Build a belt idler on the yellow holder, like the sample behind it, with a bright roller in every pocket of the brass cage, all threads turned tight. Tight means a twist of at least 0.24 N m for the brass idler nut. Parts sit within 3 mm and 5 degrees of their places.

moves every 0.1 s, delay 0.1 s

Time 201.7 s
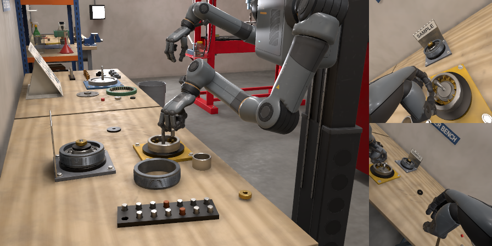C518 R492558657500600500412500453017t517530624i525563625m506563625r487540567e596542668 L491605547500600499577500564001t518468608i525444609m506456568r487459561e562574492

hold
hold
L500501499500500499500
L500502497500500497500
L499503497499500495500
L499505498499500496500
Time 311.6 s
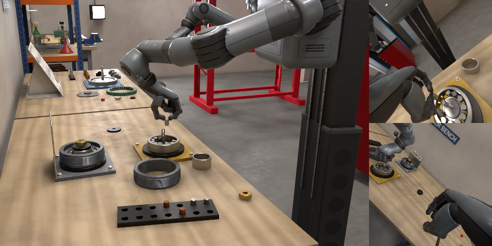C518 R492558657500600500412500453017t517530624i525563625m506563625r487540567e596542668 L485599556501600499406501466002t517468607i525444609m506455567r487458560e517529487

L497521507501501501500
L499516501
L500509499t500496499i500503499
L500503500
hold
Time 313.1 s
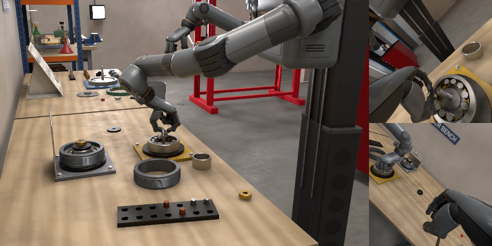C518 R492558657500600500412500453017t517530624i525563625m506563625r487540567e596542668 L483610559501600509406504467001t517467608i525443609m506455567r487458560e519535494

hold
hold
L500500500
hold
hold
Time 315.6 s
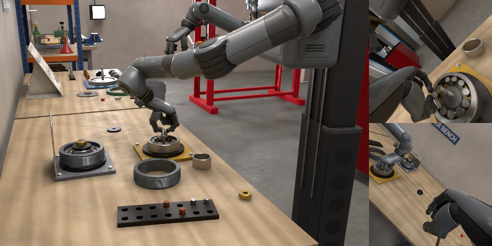C518 R492558657500600500412500453017t517530624i525563625m506563625r487540567e596542668 L483610560502599513406506467000t516465607i525445609m506456568r487458561e519536494

L500500500
L499499499
Lt501499500
hold
hold
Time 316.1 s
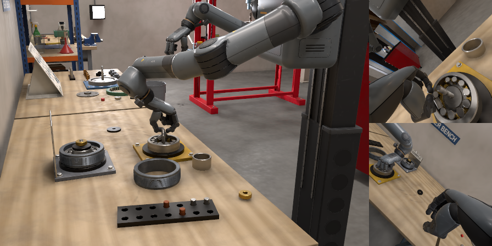C518 R492558657500600500412500453017t517530624i525563625m506563625r487540567e596542668 L483610560502599513406506467000t517464606i525447608m506456568r487458561e519536494

hold
hold
Lt500499500i500502499
L500498500i500502500
L500495500t500498500i500502500m500500499
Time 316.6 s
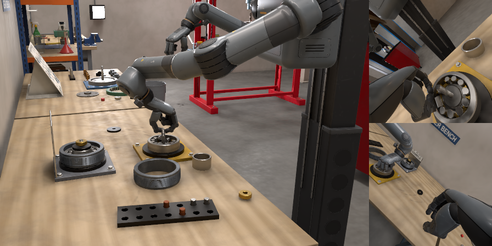C518 R492558657500600500412500453017t517530624i525563625m506563625r487540567e596542668 L483611560502599513406506467000t518463607i524448608m506456568r487458561e519536494

L500494500496500500500r500500499
L500494500489500501500i500502499
L500496501488500501500t500498499
L499498501493499501500t500499500
Li500501500r500500501
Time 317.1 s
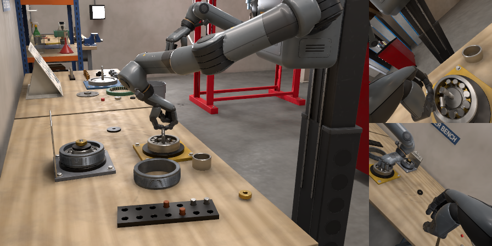C518 R492558657500600500412500453017t517530624i525563625m506563625r487540567e596542668 L482608560501600501406501466000t518462607i524450608m506456568r487458560e518534497

Lm500500501
hold
Lt500498499
L500499500i500502499
L500493501500501500500
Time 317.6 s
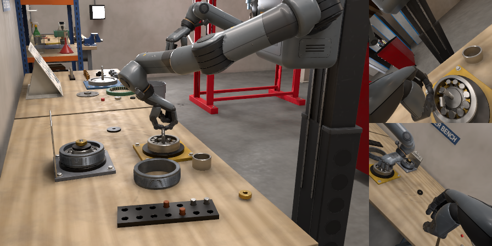C518 R492558657500600500412500453017t517530624i525563625m506563625r487540567e596542668 L482608559500600500406500466000t517462607i524450608m506456568r487458561e518534498

L501486500500503500500
L501483499500509500500
L501484499500515500500
L501485499500518500500
L501487498500519500500
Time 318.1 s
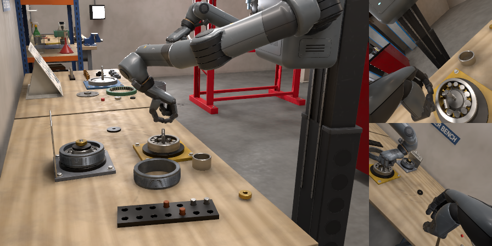C518 R492558657500600500412500453017t517530624i525563625m506563625r487540567e596542668 L483601559500600500402500481000t517462607i524450608m506456568r487458561e517531498

L501488496499519500500e495486508
L502489493499519500500e493481505
L504495490500519500500e495486501
L505501489500517499500e497491500
L503503493500511500500e498494500
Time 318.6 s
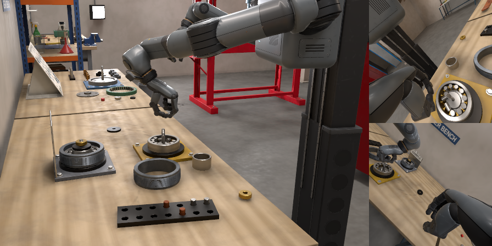C518 R492558657500600500412500453017t517530624i525563625m506563625r487540567e596542668 L484596556500600500401500516000t517462607i524450608m506456568r487458561e514524501

L501501498500504500500
L500500500
hold
Li500501500
Lt500502503i500496505m500500501
Lt500513512i502478516m500500502r500501501
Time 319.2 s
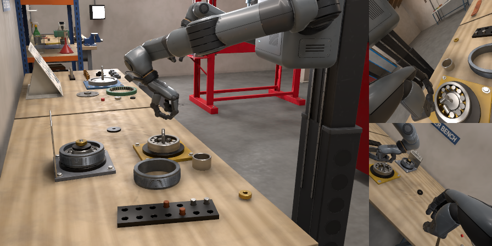C518 R492558657500600500412500453017t517530624i525563625m506563625r487540567e596542668 L484596555500600500403500523000t517462607i524450608m506456568r487458561e514522501

Lt497533517i503459517m500500504r500501503
Lt500543512i504453508m500500505r500501505
Lt501534504i503470500m500500504r500500505
Lt502521498r500500503
Li501495498m500500501
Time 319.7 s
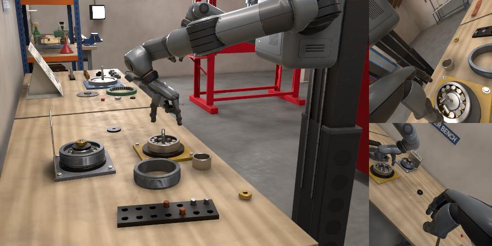C518 R492558657500600500412500453017t517530624i525563625m506563625r487540567e596542668 L484597555500600500403500523059t516504624i528400625m506456574r487460565e514522501

hold
L501500500
L507499501500498500500
L515500502500496500500
L521504503500495500500
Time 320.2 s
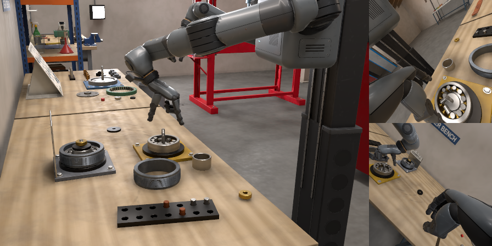C518 R492558657500600500412500453017t517530624i525563625m506563625r487540567e596542668 L485597555500600500403500522068t517512622i529399625m506456575r487460566e514523500

L524510503500493500500
L519516503500493500500
L510520502500494500500
L504519501500496499500
L501515500
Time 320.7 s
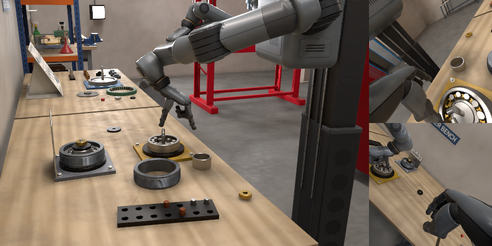C518 R492558657500600500412500453017t517530624i525563625m506563625r487540567e596542668 L495603557500600500401500510068t517513622i529399625m506456575r487460566e515527494

L500508500
hold
hold
hold
hold
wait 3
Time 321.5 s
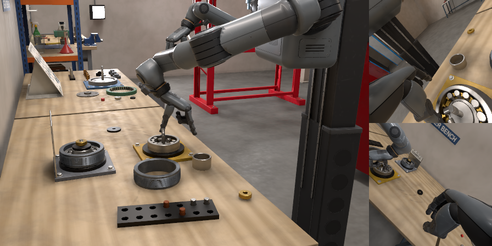C518 R492558657500600500412500453017t517530624i525563625m506563625r487540567e596542668 L495607557501600500400501509068t517513622i529399625m506456575r487460566e516529495

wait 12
L500501499
L500504499
L500505499
L501506499e499499502
L501506499
L500505500
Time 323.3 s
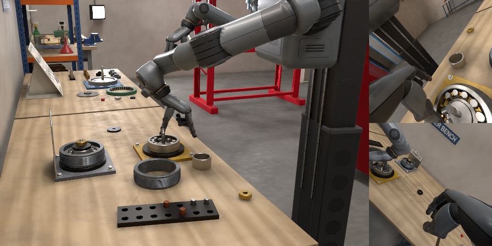C518 R492558657500600500412500453017t517530624i525563625m506563625r487540567e596542668 L495609556501600500400501509068t517513622i529399625m506456575r487460566e516530496

L500505500
L500504500
L500503499
L500502498
L499502497
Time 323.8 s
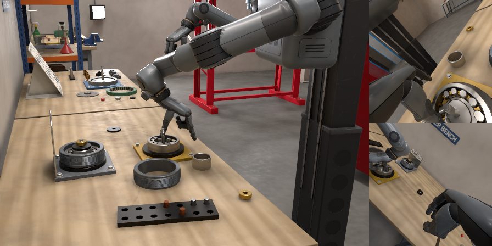C518 R492558657500600500412500453017t517530624i525563625m506563625r487540567e596542668 L495611556501600500400501509069t517513622i529399625m506456575r487460566e517530496

L499501497
L499501497
L499501497
L498502496
L498502496t502500500
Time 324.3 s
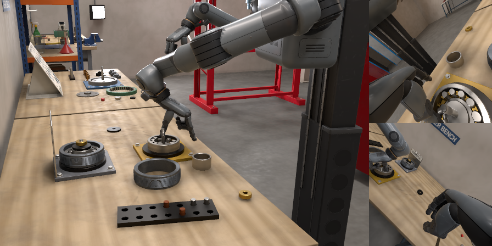C518 R492558657500600500412500453017t517530624i525563625m506563625r487540567e596542668 L495611555500600500400500509068t515513622i529399625m506456575r487460566e517530495

L500500500500500500500t503501500
L500501500t504501500
hold
L500501499
hold
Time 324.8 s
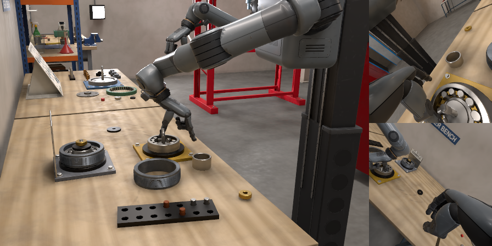C518 R492558657500600500412500453017t517530624i525563625m506563625r487540567e596542668 L495611555500600500400500510069t517514622i529399625m506456575r487460566e517530495

Lt503499500
hold
hold
hold
Lt501498501
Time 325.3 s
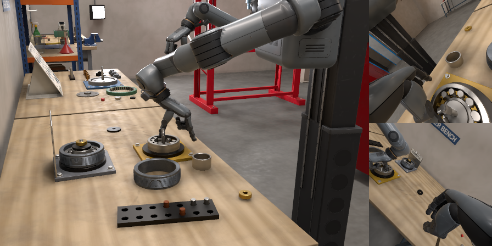C518 R492558657500600500412500453017t517530624i525563625m506563625r487540567e596542668 L495611555500600500400500510069t518514621i529399625m506456575r487460566e517530495

Lt501498501
Lt501496501
hold
Lt501495501
Lt501495501
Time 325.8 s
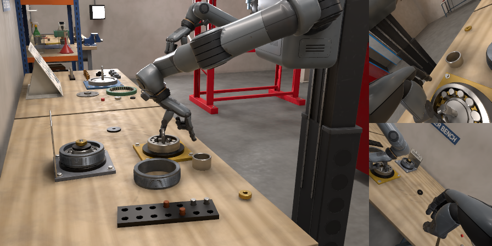C518 R492558657500600500412500453017t517530624i525563625m506563625r487540567e596542668 L495611555499600500400499510068t518512622i529399625m506456575r487460566e517530495

hold
hold
Lt501496501
hold
hold
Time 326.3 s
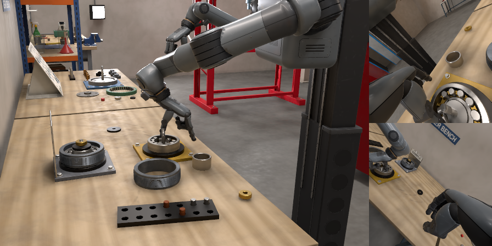C518 R492558657500600500412500453017t517530624i525563625m506563625r487540567e596542668 L494611555499600500400499510065t517510622i529399625m506456575r487460566e517530495

hold
L501501498t502498501
L501501497t502498500
L501501497
L500501497t502497501
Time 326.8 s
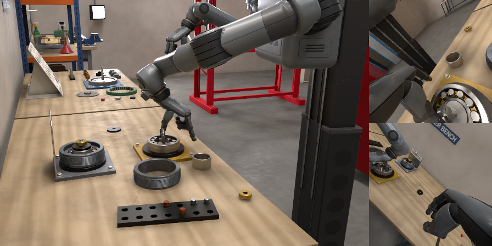C518 R492558657500600500412500453017t517530624i525563625m506563625r487540567e596542668 L495611555499600500400499510066t517510622i529399625m506456575r487460566e517530495

L500501497
hold
L501501498
L500501498t501498500
L500501498
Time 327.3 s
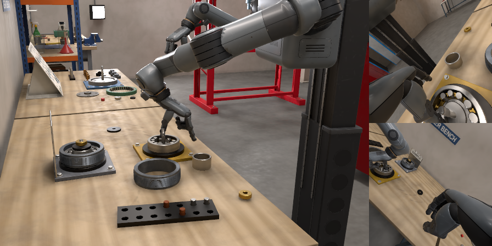C518 R492558657500600500412500453017t517530624i525563625m506563625r487540567e596542668 L495611554499600500400499510065t518509623i529399625m506456575r487460566e517530494

L500501498t500497501
L501500498t500497501
L501500498
Lt500498500
Lt500498500
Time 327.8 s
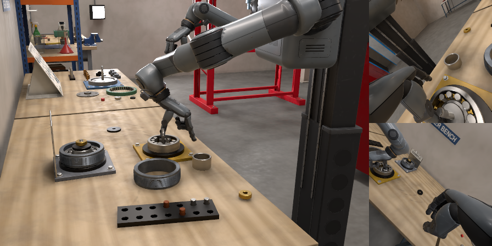C518 R492558657500600500412500453017t517530624i525563625m506563625r487540567e596542668 L495611553500600500400500509064t518508623i529399625m506456575r487460566e517530493

Lt500499500
Lt500498501
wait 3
Lt499499500
hold
hold
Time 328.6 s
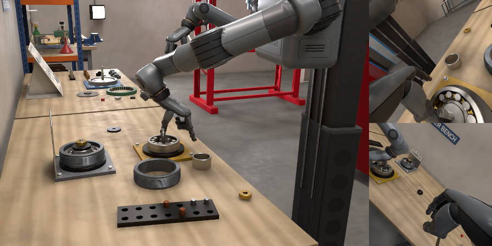C518 R492558657500600500412500453017t517530624i525563625m506563625r487540567e596542668 L495610553500600500400500509063t518507623i529399625m506456575r487460566e517530493

Lt500498500
hold
Lt500499500
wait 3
L500501500
hold
L499501500
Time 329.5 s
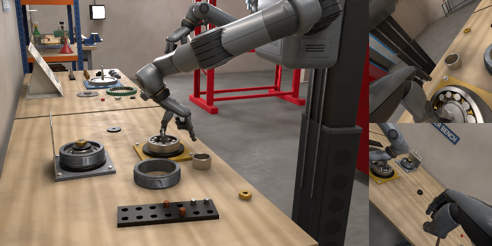C518 R492558657500600500412500453017t517530624i525563625m506563625r487540567e596542668 L495611553500600500400500509064t517508623i529398625m506456575r487460566e517530493

L499501499
L498500499t501499501
L497501499
L497501499t501500500
L497501499
